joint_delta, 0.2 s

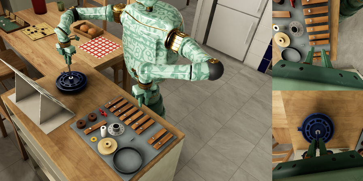R joints 87 52 -78 105 128 -120 -101, 461 -264 174, -1 0 -100, -25 97 0, 11. L joints 117 67 -113 124 -115 99 -85, 383 300 180, 0 -1 -100, -95 32 0, 24. Torso joints 377. Base. Camera 1035 870 1033, -54 -52 -66, -71 70 4

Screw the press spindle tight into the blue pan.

R525504467500497529680489 L500500500500500500501500 B500500500
